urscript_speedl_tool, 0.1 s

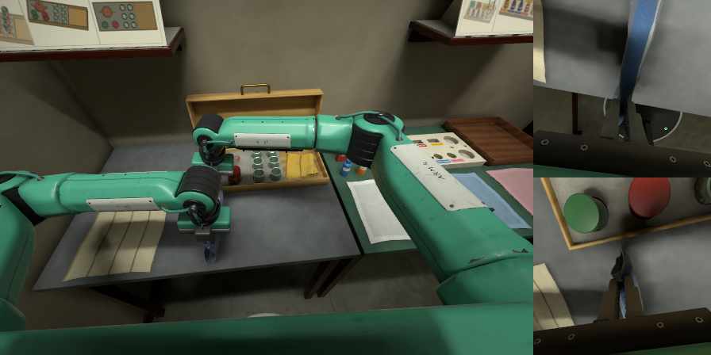R -163 511 415, -12 99 -1, 99 12 5, 8. L -151 511 234, -12 99 -2, 99 12 6, 8. Base. Head -3 49. Camera 624, 0 75 66, 100 0 0

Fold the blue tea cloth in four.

speedl(in_tool([0.000, 0.074, 0.042, 0.36, 0.04, 0.00]), a=5) # right
rq_move(241) # right
speedl(in_tool([0.001, 0.076, 0.050, 0.37, 0.00, 0.00]), a=5) # left
rq_move(241) # left
set_base([0.000, 0.000, 0.00])
set_head([0.00, 0.00])
